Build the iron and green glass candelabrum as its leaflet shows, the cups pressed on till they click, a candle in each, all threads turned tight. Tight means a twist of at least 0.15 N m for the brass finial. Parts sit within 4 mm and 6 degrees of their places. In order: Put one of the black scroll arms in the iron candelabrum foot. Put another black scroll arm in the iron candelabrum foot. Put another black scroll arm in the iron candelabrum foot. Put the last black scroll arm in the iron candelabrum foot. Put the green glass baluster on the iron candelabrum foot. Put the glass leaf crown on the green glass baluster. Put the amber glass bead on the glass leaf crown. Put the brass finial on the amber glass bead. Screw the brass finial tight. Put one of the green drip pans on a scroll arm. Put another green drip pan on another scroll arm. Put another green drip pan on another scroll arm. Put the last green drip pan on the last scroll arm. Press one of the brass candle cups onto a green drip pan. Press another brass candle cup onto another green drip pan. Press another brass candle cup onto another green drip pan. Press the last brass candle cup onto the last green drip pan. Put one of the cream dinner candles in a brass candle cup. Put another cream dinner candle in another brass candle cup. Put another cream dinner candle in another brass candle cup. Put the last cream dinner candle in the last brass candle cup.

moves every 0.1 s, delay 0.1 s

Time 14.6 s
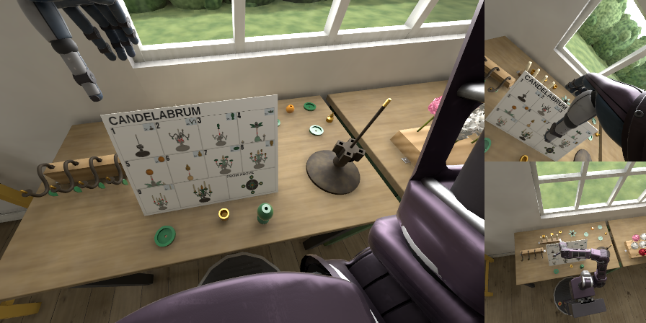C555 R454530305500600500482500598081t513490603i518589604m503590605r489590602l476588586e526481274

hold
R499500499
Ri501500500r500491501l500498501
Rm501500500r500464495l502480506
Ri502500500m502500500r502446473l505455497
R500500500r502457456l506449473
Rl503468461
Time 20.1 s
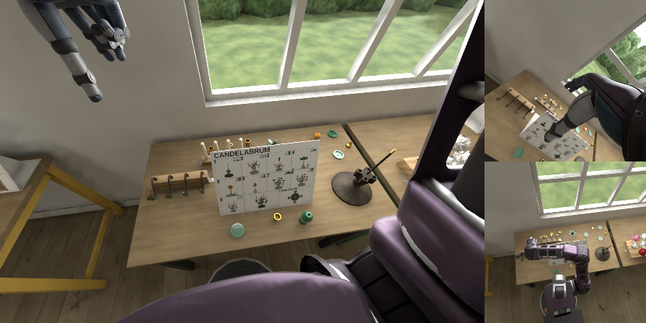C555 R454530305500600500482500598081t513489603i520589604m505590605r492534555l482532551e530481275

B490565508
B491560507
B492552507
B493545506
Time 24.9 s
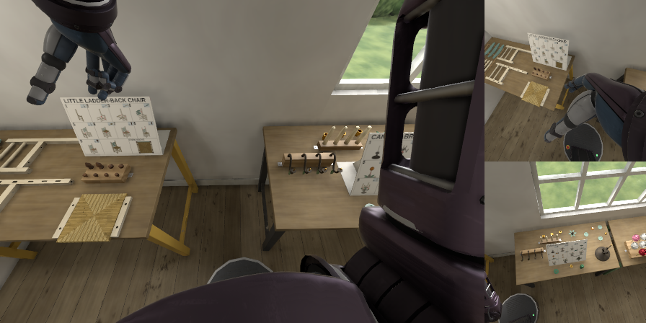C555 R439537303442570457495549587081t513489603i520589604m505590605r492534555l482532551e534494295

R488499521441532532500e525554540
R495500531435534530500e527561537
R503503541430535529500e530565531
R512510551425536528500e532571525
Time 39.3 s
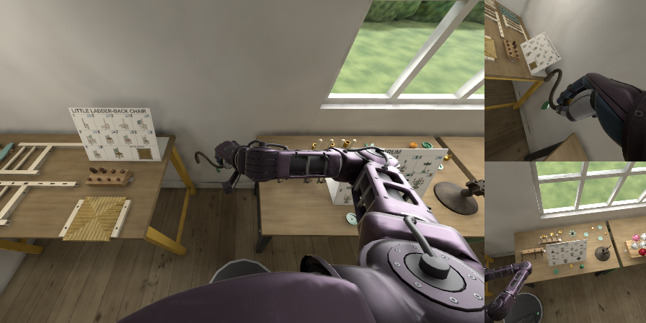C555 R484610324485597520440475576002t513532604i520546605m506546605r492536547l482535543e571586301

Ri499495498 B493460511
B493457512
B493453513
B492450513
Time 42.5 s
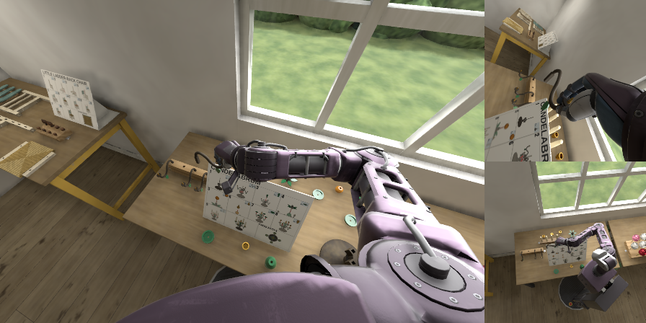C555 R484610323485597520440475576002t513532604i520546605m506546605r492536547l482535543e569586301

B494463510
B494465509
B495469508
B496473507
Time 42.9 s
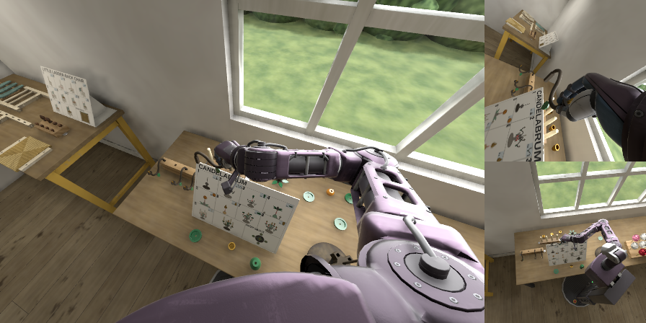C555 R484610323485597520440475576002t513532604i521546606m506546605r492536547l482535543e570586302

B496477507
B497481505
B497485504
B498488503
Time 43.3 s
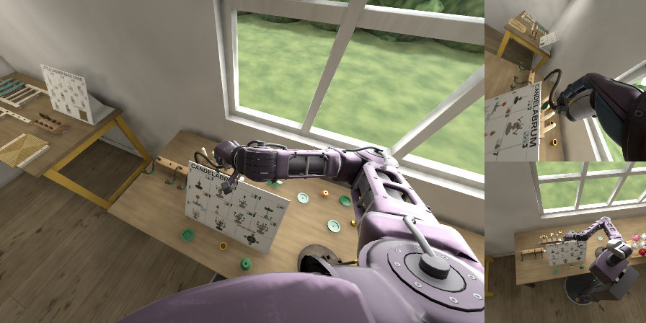C555 R484610323485597520440475576002t513532604i521546606m506546605r492536547l482535543e570586302

B499492502
hold
hold
hold
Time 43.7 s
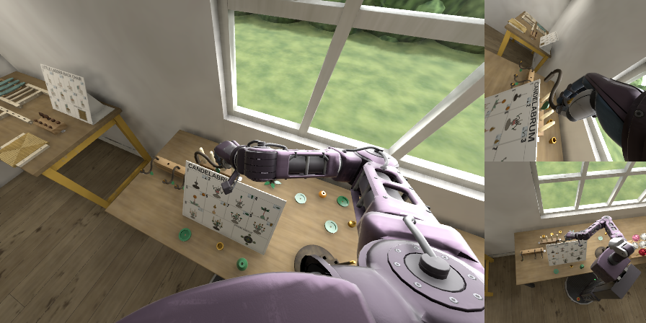C555 R484610323485597520440475576002t513532604i521546606m506546605r492536547l482535543e571586302

hold
hold
hold
hold
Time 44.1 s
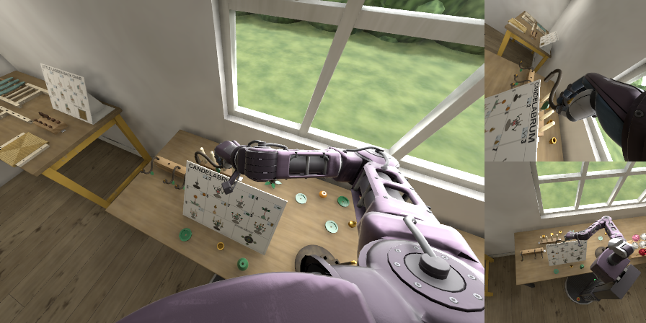C555 R484610324485597520440475576002t513532604i521546606m506546605r492536547l482535543e572586302

hold
hold
R504500491500495500500
R510502483500489500500
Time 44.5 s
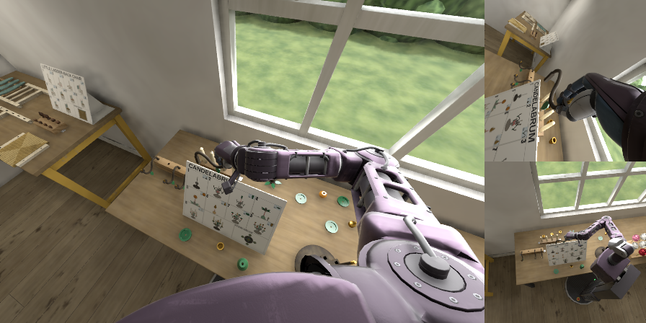C555 R484610323485597520439475575002t513532604i521546606m506546605r492536547l482535543e572586302

R519508473500480500500
R525514468500472500500
R528518467500466499500
R528519469500462499500
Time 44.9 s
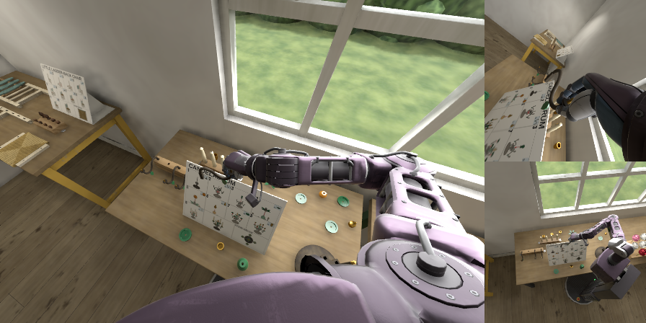C555 R492614313481597515420475555002t513532604i521546606m506546605r492536547l482535543e584582295

R527517474499462500500
R525516478499463500500e521460491
R523514484499466501500e511465499
R522514487500469500500
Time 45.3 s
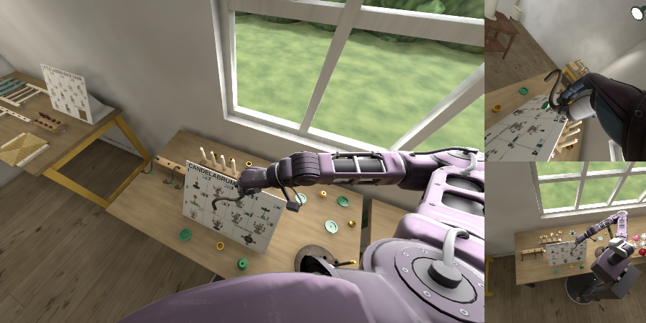C555 R502621303477597505403477511002t513532604i521546606m506546605r492536547l482535543e596570287

R521513488500470500500
R523515486500466500500
R524516484499462500500
R526517484499460501500
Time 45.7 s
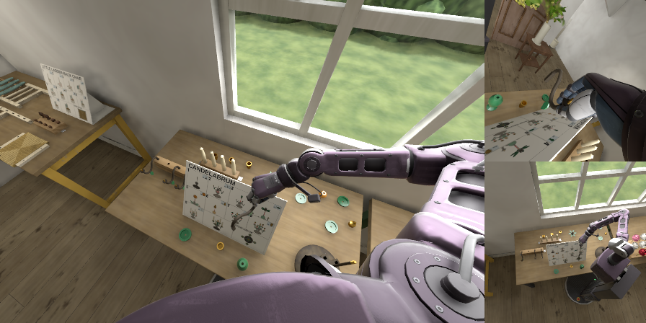C555 R510626299477597497406477476002t513532604i521546606m506546605r492536547l482535543e598564287

R528518485499460500500
R530519487500460500500e489507511
R532520488500460499500e487504514
R536522489500460499500e487503514
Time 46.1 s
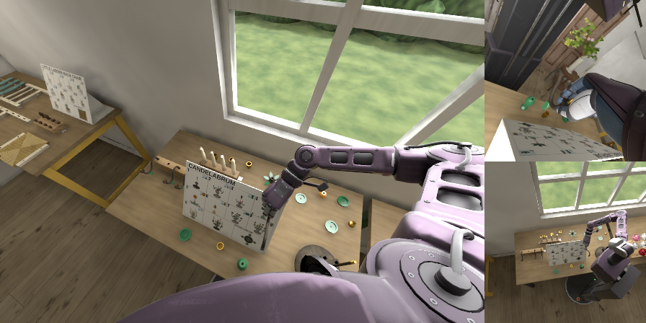C555 R522634292482597485435477428002t513532604i521546606m506546605r492536547l482535543e595568289

R541525489500462499500e489503511
R548529490500467499500e493499508
R553532492500475499500e498497503
R554532495500485499500e504499496
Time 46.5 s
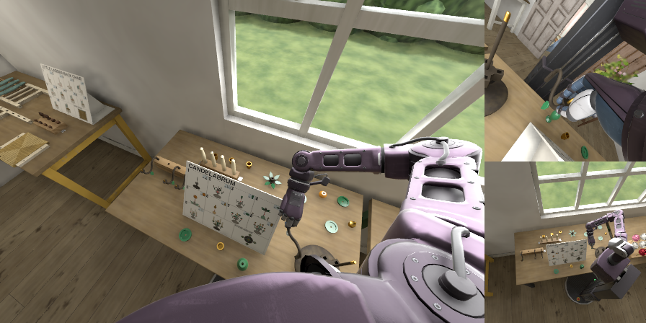C555 R536643288489597479470477408002t513532604i521546606m506546605r492536547l482535543e592569293

R550530498e507503491
R543526501
R533521502
R522516502
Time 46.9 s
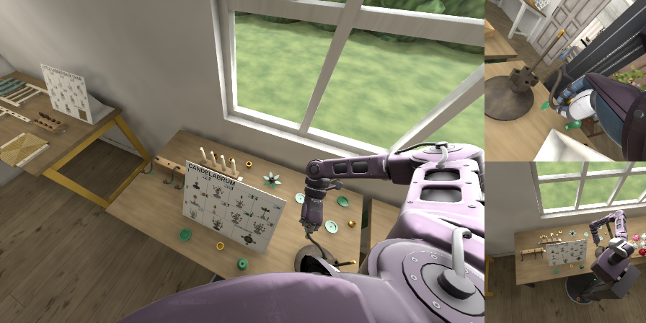C555 R556656288492597478482477404002t513532604i521546606m506546605r492536547l482535543e593570291

R513510502
R506505501
hold
hold
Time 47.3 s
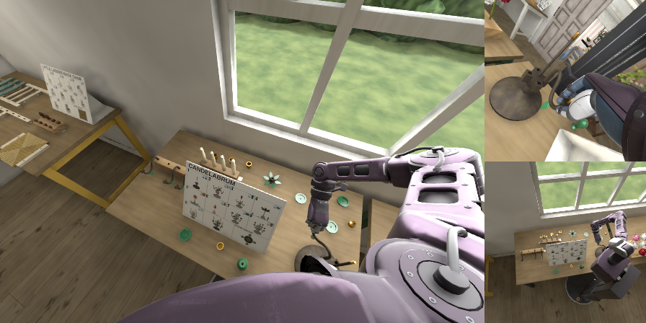C555 R562659288492597478482477404002t513532604i521546606m506546605r492536547l482535543e594572290

R499499499500500499500
hold
hold
hold
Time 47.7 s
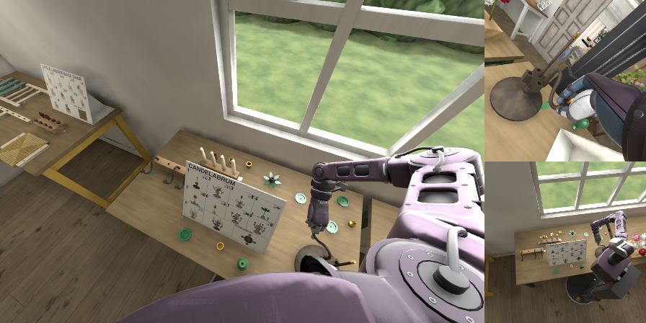C555 R562659288493597478482477404002t513532604i521546606m506546605r492536547l482535543e594572290

R499501501499498500500
R500503502499496501500
R500505502498495501500t499513495i498494498
R500505501498495501500
R500504500
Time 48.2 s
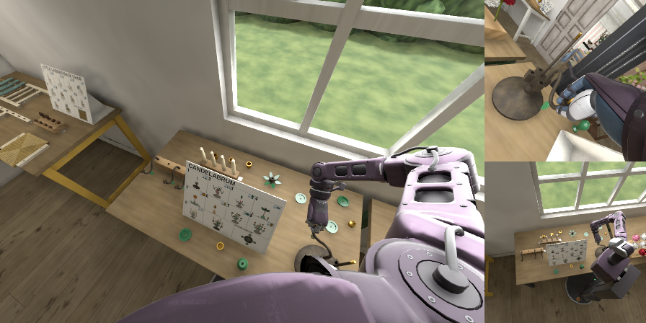C555 R562661289493597477486476404002t513532604i520546606m506546605r492536547l482535543e592573291

R500503500
R499503499
R499503499
R499502499
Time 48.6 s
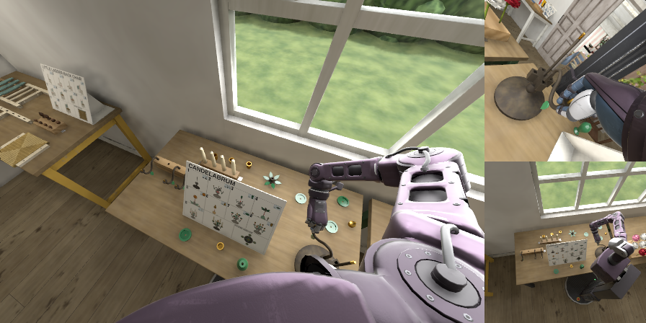C555 R562662289493597475489475404002t513532604i520546605m506546605r492536547l482535543e591574292

R499501500
R499502500
R499504500
R499505500
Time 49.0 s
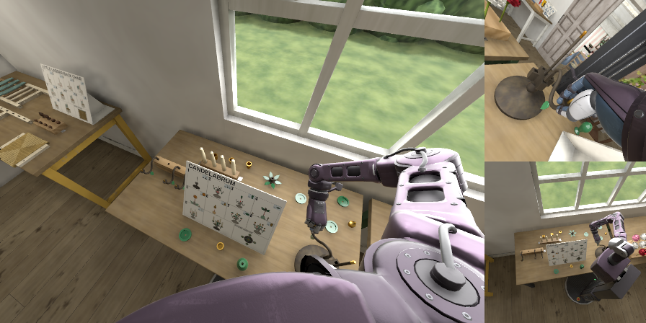C555 R562663289493597476489475404002t513532604i520546605m506546605r492536547l482535543e590575292

R498504500
R499504499
R499505498
hold
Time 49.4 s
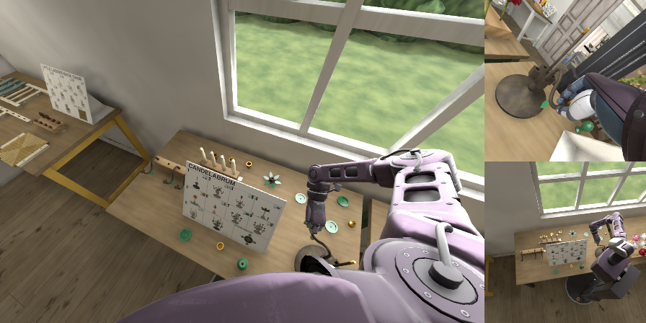C555 R562665289493597475488475404002t513532604i520546605m506546605r492536547l482535543e589577293

hold
R500499499
hold
hold
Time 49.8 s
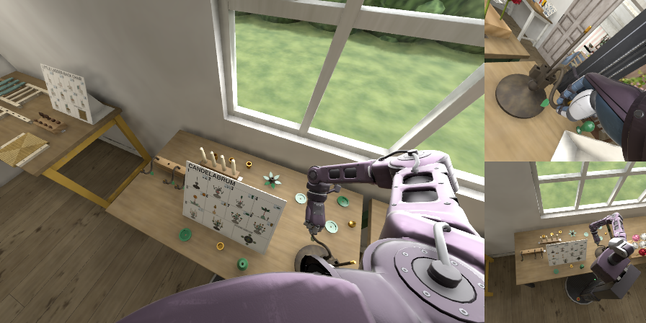C555 R562666289493597475488475404002t513532604i520545605m506546605r492536547l482535543e589577293

hold
R499493499
R499487499
R499483499
R499485499
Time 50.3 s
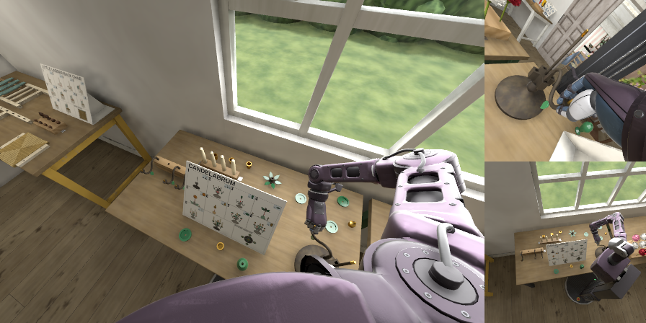C555 R562664289493597476489475404002t513532604i520546605m506546605r492536547l482535543e590576292

R499490500
R499495500
hold
hold
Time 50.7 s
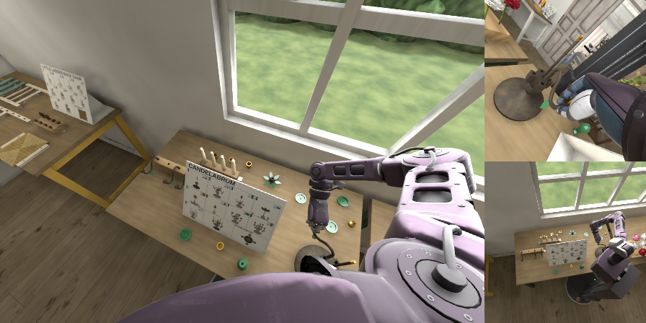C555 R562660289493597476488475404002t513532604i520546605m506546605r492536547l482535543e592573291

hold
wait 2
R499501499501501501500
R500503500502502502500
R500504499
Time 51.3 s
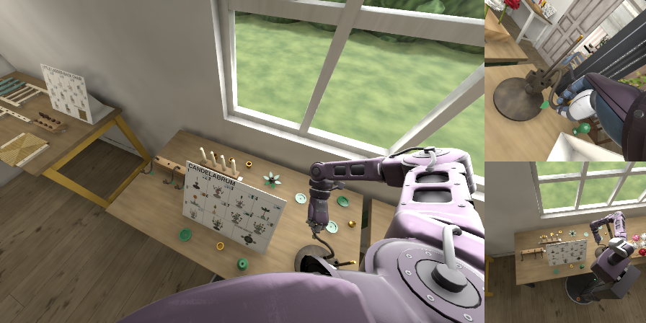C555 R562660289493597476488475404002t513532604i520546605m506546605r492536547l482535543e592573291

R500504499501501501500
R499504499e497500504
R499504500e497502503
R499504501e497504502
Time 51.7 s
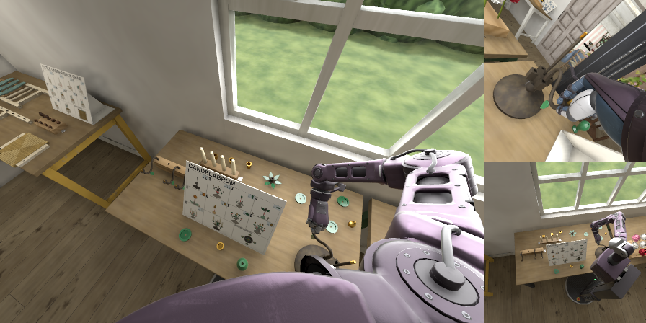C555 R563662289490597478487477404002t513532604i520546605m506546605r492536547l482535543e592574291

R499504500e497504502
R499504500
R498504500
R499505499
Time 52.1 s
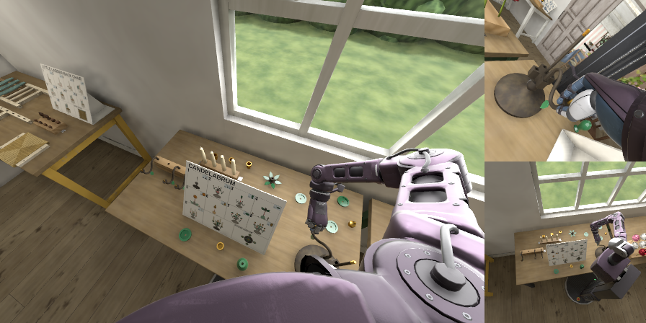C555 R563664289490597478487477404002t513532604i520546605m506546605r492536547l482535543e591575292

R499505498
R500503498i499496499
hold
hold
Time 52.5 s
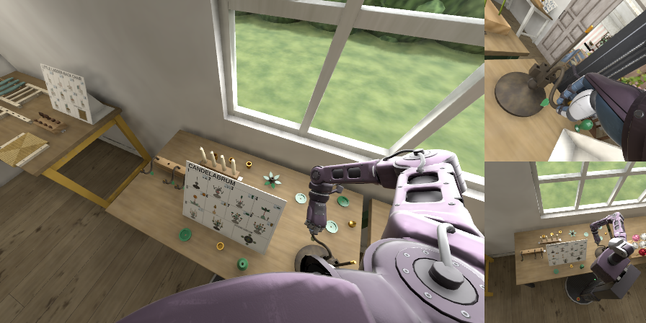C555 R563666289490597478487477404001t513532604i520545605m506546605r492536547l482535543e590576292

hold
hold
R499493499
R499487499
R499483499
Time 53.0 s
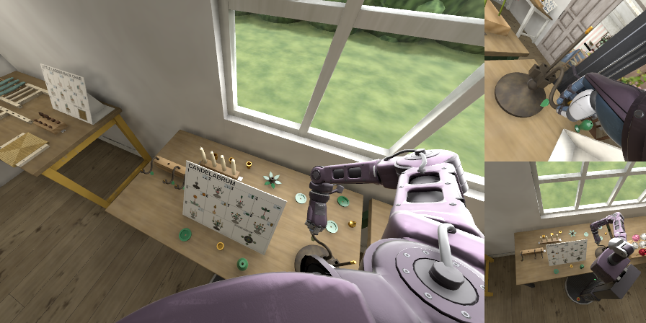C555 R563665289490597478487477404002t513532604i520546606m506546605r492536547l482535543e591575292

R499485499
R499490499
hold
R499498500
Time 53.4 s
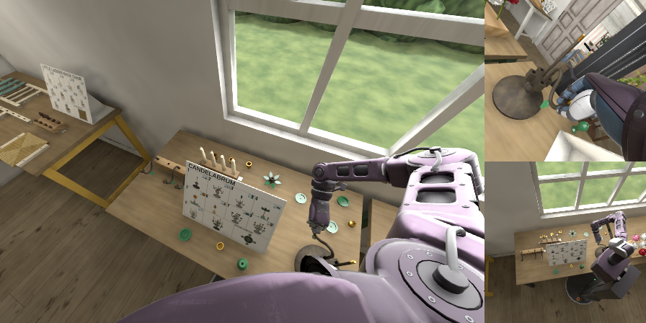C555 R563660289490597478487477404002t513532604i520546606m506546605r492536547l482535543e593572290

hold
hold
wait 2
R499502499500501501500
R499504499500501502500
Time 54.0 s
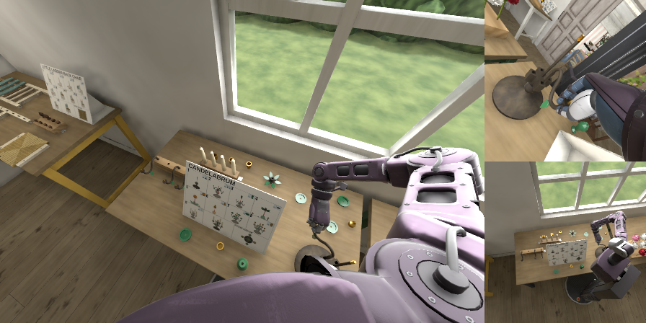C555 R563660289490597478487477404002t513532604i520546606m506546605r492536547l482535543e593572290

R499505499500501502500
R498504499
R498504499
R499504500
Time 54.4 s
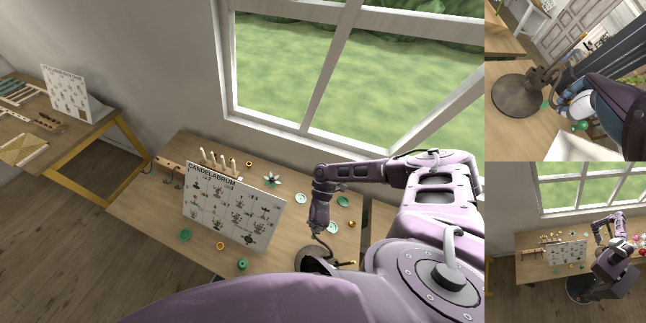C555 R563662289488597478487477404002t513532604i520546606m506547605r492536547l482535543e593573290

R499504500
R499504500t501512496i499495498
R498504500
R499505500
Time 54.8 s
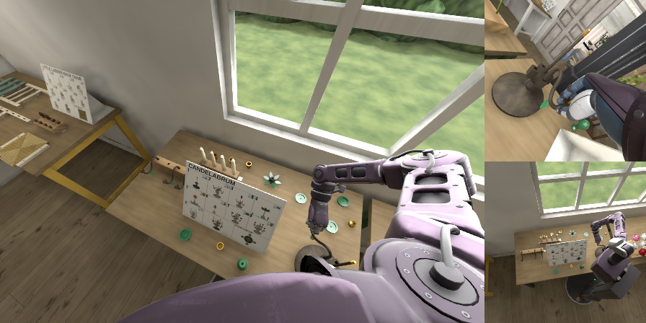C555 R562664289488597478487477404002t513532604i520546606m506547605r492536547l482535543e592574290

R499505499
R500505498
hold
hold
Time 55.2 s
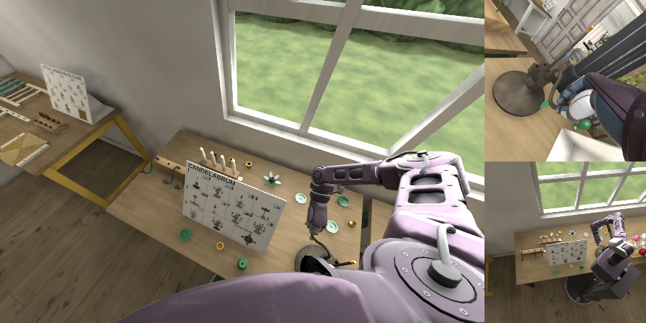C555 R562666289488597478486477404002t513532604i520546605m506546605r492536547l482535543e591576291

R499500499
hold
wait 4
R500499498
hold
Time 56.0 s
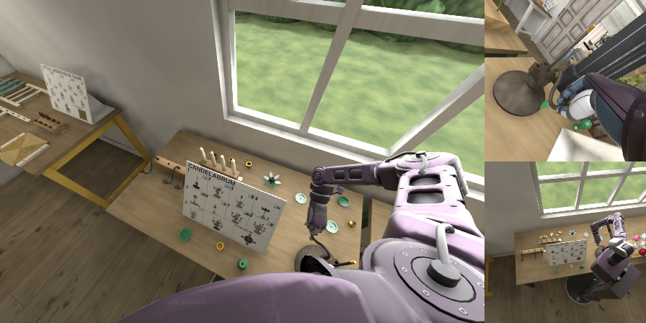C555 R563666289488597478487477404002t513532604i520546605m506546605r492536547l482535543e591576291

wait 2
R499500499
R498501500
R498503500
R499505500
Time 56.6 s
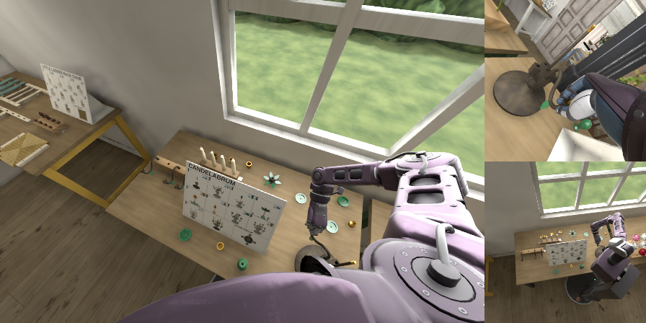C555 R563667289488597478487477404002t513532604i520546605m506546605r492536547l482535543e591576291

R499507499
R499509499
R499508499
R499506499
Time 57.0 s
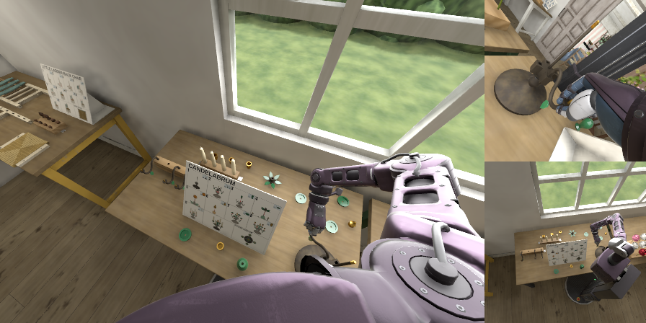C555 R562669289488597478486477404002t513532604i520546605m506546605r492536547l482535543e589578291

hold
R499501499
hold
hold
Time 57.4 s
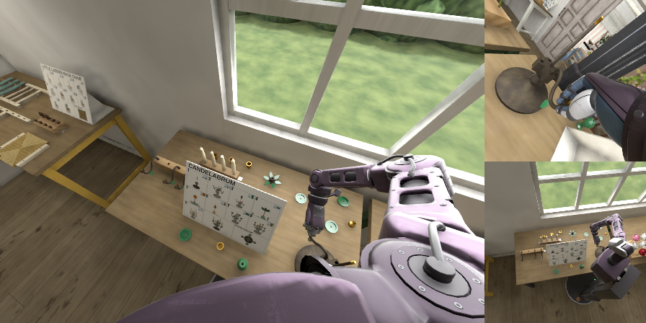C555 R562671289488597478487477404002t513532604i520545605m506546605r492536547l482535543e589580291

hold
Rt500507498i500498500m499497499
Rt500501500i500499500m500499500
Rt500498500i500502500m500502500
Rt500496500i500504500m501504500
Rt500490499i500512499m500511499r500500501l500500501
